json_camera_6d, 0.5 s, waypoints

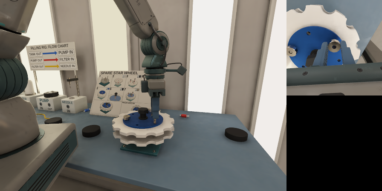R 40 61 484, 2 97 23, 7 23 -97, 26. Base. Camera 1172, -2 -97 -23
{"arm": {"position": [0.040, 0.061, 0.484], "rotation": [0.997, -0.038, 0.062, 0.069, 0.228, -0.971], "gripper": 0.026}, "base": [0.000, 0.000, 0.000]}

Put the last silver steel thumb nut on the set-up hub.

{"arm": {"position": [0.039, 0.072, 0.488], "rotation": [0.997, -0.037, 0.062, 0.069, 0.228, -0.971], "gripper": 0.000}, "base": [0.000, 0.000, 0.000]}
